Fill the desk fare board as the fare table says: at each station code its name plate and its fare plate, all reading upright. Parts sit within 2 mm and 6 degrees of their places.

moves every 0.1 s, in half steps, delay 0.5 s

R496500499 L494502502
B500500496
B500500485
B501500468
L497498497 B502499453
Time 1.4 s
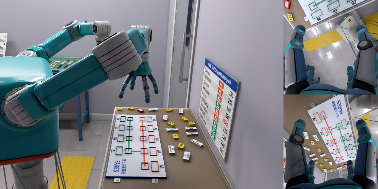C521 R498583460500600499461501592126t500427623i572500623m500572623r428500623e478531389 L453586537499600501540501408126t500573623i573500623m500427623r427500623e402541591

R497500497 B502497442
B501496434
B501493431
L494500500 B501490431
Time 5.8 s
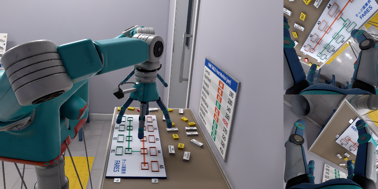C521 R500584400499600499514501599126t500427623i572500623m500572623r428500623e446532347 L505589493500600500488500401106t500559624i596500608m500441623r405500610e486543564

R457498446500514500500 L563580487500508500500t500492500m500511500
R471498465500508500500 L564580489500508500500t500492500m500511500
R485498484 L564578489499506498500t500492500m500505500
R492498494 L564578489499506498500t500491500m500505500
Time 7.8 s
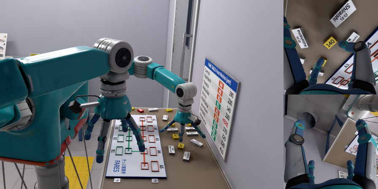C521 R483584376500600500533500594126t500427623i572500623m500572623r428500623e422539331 L548642485500600500474500404050t500532623i597500608m500468623r408500612e499575541

R496498501 L494496500
hold
L498512499
L500534500
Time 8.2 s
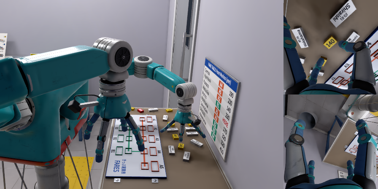C521 R482583376499600500533500594126t500427623i572500623m500572623r428500623e421539331 L547642485500600500474500404050t500531623i597500608m500468623r408500612e499575542

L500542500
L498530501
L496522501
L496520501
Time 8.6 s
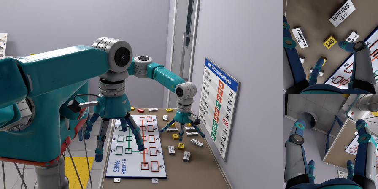C521 R482583376500600500533500594126t500427623i572500623m500572623r428500623e421539331 L548642484500600500474500404050t500531623i597500608m500468623r408500612e499576541

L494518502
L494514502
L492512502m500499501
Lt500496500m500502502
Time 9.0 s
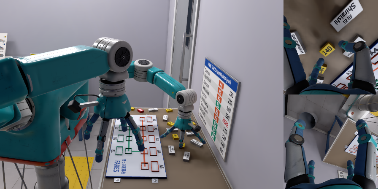C521 R482583376500600500533500594126t500427623i572500623m500572623r428500623e421539331 L548650484500600500474500404050t500531623i597500608m500468623r408500612e499580540

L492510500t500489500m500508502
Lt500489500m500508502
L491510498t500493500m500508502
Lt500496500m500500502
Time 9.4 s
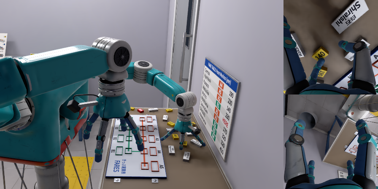C521 R482583376500600500533500594126t500427623i572500623m500572623r428500623e421539331 L549652484501600500474501403048t500531623i597500608m500470621r408500612e499581539

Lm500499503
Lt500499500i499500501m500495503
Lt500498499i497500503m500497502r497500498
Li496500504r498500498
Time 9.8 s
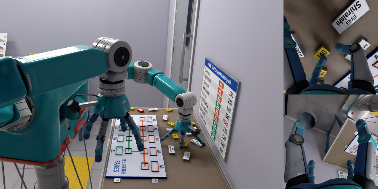C521 R482583376500600500533500594126t500427623i572500623m500572623r428500623e422539331 L549652484501600501474501404026t500521623i597500608m500482620r408500612e499581539

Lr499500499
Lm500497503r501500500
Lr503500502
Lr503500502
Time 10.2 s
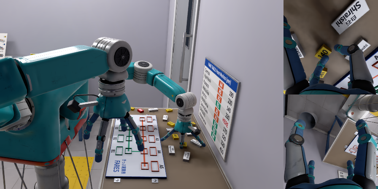C521 R482583376500600500533500594126t500427623i572500623m500572623r428500623e422539331 L549653484501600500474500404021t500519623i596500609m500484619r407500612e499582539

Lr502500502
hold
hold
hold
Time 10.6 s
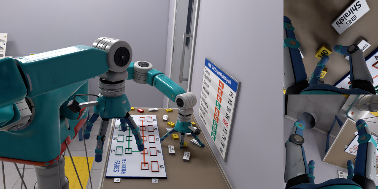C521 R482583376500600500533500594126t500427623i572500623m500572623r428500623e421539331 L549653484501600500474500404019t500518622i593500612m500485619r408500612e499582539

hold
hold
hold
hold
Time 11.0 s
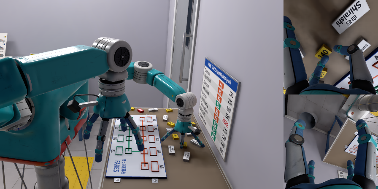C521 R482583376500600500533500594126t500427623i572500623m500572623r428500623e421539331 L549653484501600500474500404019t500517622i593500612m500485619r410500613e499582539

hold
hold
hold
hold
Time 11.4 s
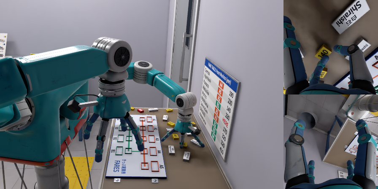C521 R482583376500600500533500594126t500427623i572500623m500572623r428500623e421539331 L549653484501600500474500404019t500517622i593500612m500485619r410500614e499582539

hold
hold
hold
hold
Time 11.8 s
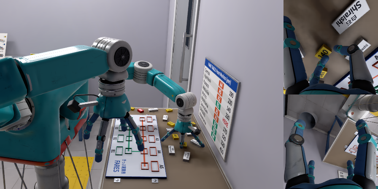C521 R482583376500600500533500594126t500427623i572500623m500572623r428500623e421539331 L549653484501600500474500404019t500517622i593500612m500485619r410500614e499582539

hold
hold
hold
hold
